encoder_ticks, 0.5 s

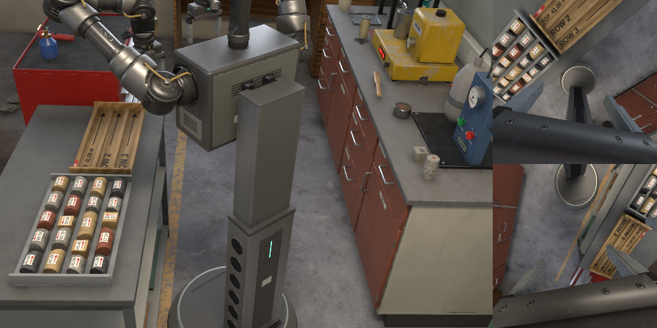R joints 153 15 -119 124 -46 45 -159, 371 -111 1332, 0 0 -100, 0 100 0, 110. L joints 124 24 -93 136 -74 29 -154, 361 140 1242, 0 0 -100, 0 -100 0, 110. Torso joints 877. Base. Camera -1067 948 2128, 59 -53 -61, -64 -77 5
3789,2223,694,3458,1522,2559,236,110,3453,2316,988,3593,1205,2373,290,110,877,0,0,2048

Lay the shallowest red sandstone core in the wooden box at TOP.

3790,2223,695,3456,1522,2561,235,110,3453,2317,988,3593,1205,2372,290,110,877,0,0,2226
